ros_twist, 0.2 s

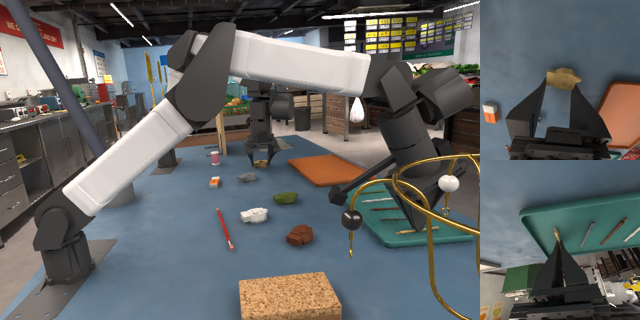R 621 -248 18, 46 7 -89, -14 99 1, 3. L 381 198 18, -2 4 -100, 100 7 -2, 46. Camera 360 -707 274, -4 96 -26, 100 2 -8

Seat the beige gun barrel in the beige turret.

right_twist: {linear: {x: -0.002, y: -0.001, z: 0.032}, angular: {x: -0.01, y: 0.01, z: 0.00}}
right_gripper: {position: 0.000}
left_twist: {linear: {x: -0.002, y: 0.001, z: 0.027}, angular: {x: 0.02, y: 0.04, z: 0.00}}
left_gripper: {position: 0.044}
